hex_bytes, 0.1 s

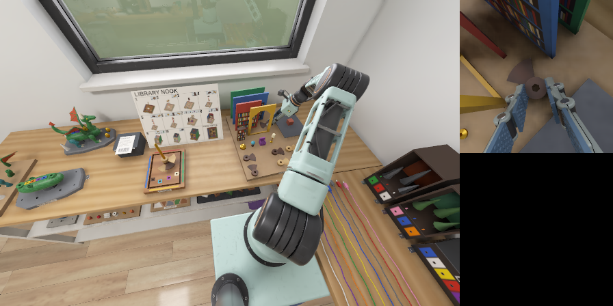R 247 650 685, -44 89 14, 31 1 95, 29. Base. Head -10 55. Camera 1479, 0 82 57, 100 0 0

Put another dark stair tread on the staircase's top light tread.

82081B763800800800DA3800800800800800
